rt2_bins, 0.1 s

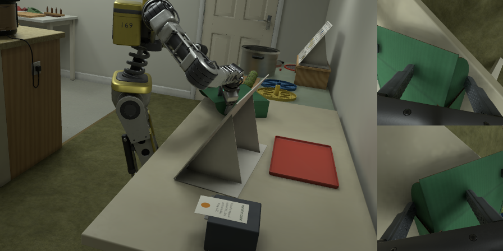R 360 -91 61, 3 62 -78, -23 77 60, 86. L 330 123 60, 20 -59 -78, 2 80 -60, 86. Base. Camera -36 -1640 542, 15 92 -36, 99 -12 10

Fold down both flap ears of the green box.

0 128 127 130 115 125 127 56 128 129 131 141 130 131 55 128 128 128
